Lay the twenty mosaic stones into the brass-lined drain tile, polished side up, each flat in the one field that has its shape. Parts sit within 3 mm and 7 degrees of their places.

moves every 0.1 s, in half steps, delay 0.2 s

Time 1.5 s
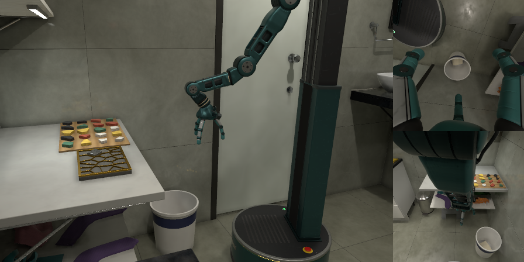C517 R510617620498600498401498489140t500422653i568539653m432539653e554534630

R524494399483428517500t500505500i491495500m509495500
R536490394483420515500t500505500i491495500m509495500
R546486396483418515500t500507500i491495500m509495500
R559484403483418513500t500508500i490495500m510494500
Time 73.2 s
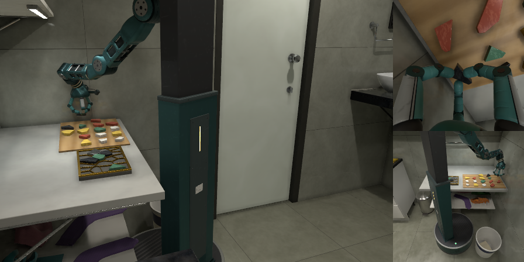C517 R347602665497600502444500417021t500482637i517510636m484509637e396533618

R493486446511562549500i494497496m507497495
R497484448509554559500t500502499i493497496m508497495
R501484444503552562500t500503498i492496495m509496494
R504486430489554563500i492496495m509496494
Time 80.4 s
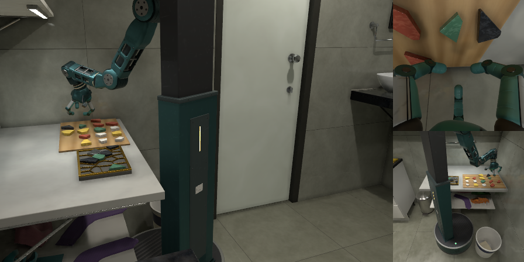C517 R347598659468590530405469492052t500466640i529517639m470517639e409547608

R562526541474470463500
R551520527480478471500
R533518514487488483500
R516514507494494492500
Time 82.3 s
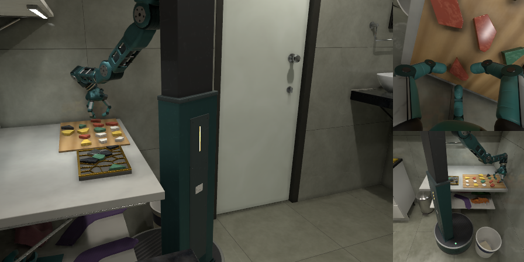C517 R365607671500600500406500465052t500466640i529517639m470517639e401539626

R500502500
R500514502
R498528502e496498504
R498528502e496498504
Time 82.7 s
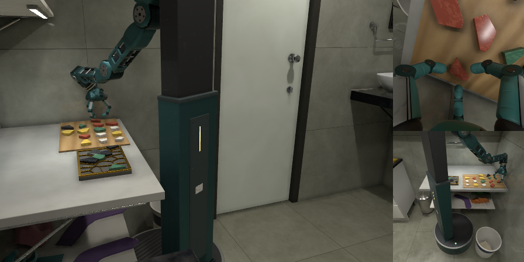C517 R365607671500600500406500465052t500466640i529517639m470517639e401539626

R500520500t500504497i498499497m502499497e498498502
R500508500t500506497i496498497m504498497e500496500
Rm504498498
R500500500t500502499i497498499m504498499
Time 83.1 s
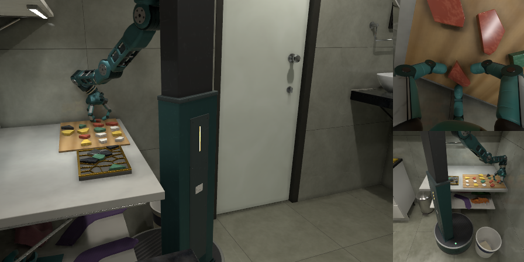C517 R365612671500600500406500465049t500468638i528516638m471517638e400538627

Ri495497500m505497500
Rm505497500
Rt500502500i496498500m505497500
Rt500505500i496497500m500500499
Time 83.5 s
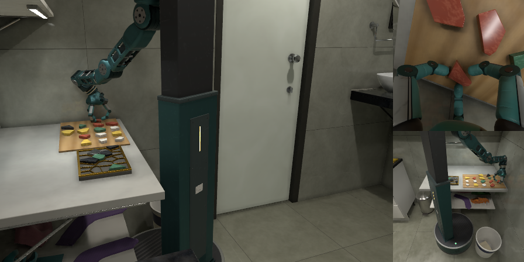C517 R365612671500600500406500465038t500471636i523513637m477513637e400538627

Ri496497500m499501500
Rt500504500i496497500
Rt500504500i495497500
Rt500499500i499500500m501500500
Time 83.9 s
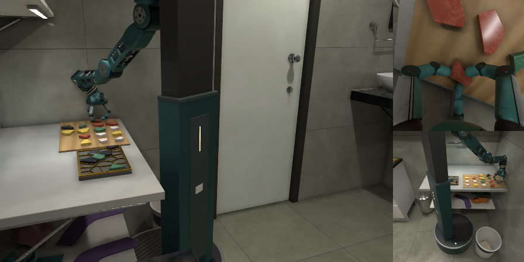C517 R365612671500600500406500465032t500475637i519511637m478513636e400538627

Rt500501498i497498497m504498498
Rt500502497i495497496m505497497
R500500500t500503498
R500488500t500503499m506497497
R500476498
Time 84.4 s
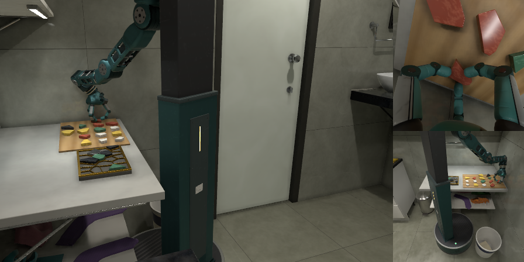C517 R365612671500600500406500465031t500476636i518510636m478513636e400538627

R503468488500490502500
R505464474500478500500
R513468453500458500500
R516474431500442500500t500504498i493496496m507496496
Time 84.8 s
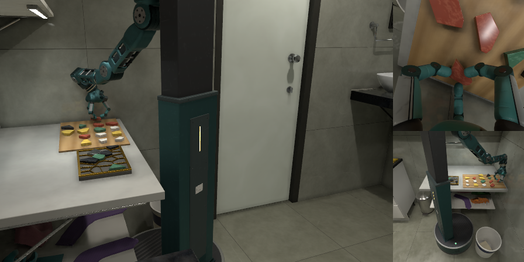C517 R365608670499600500408499462030t500476636i518510636m478513636e402541625

R523484411500426500500t500505498i492495496m508496496
R526492397500414500500
R528500387500410498500i492495495
R528502383502410498500
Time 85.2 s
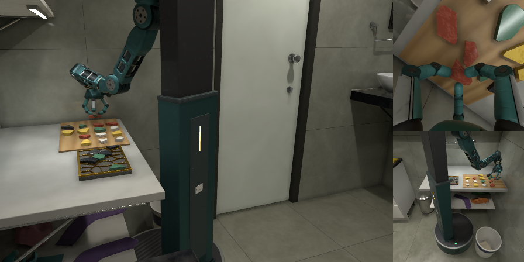C517 R368602657499600500430499429030t500477636i518511637m478513636e412555611

R529502381500412500500
R529500381498414500500
R526500383498418500500
R526502383498422500500
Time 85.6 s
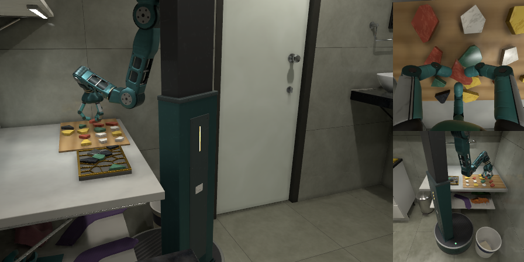C517 R374602632500600501489501401030t500477636i519511637m479512636e432566594

R526502383498424500500
R526502383498428500500
R527502381498432500500
R527502381498436500500
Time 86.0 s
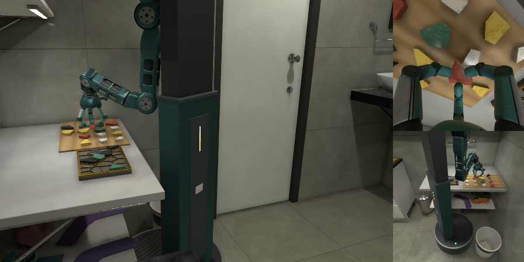C517 R380602607500600501547501412030t500477636i519511637m479512636e449568588

R527500381496438500500
R527500381496442500500
R527502381496446500500
R527502379496448500500
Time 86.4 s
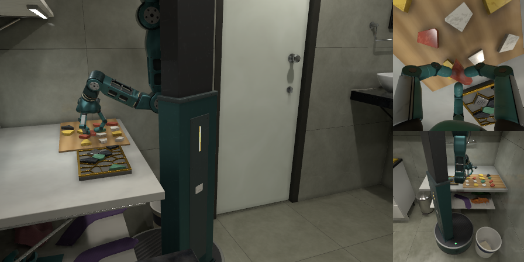C517 R386602581500600502583501444030t500477636i519511637m479512636e459568590

R525502379498452498500
R525502379498456498500
R527502381496458498500m508497496
R526502383496462498500m508497496
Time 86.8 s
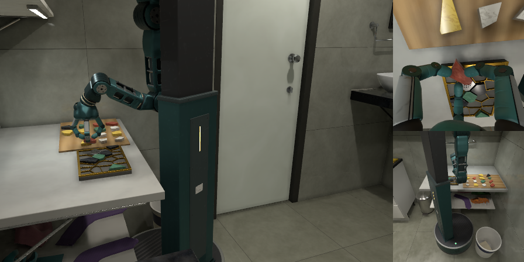C517 R391602556499600502598501480030t500477636i519511637m479512636e457568591

R524502391498468498500m508497496
R521504403498474498500m508497496
R516510421498480498500m508497496
R513514437498486500500m508498496
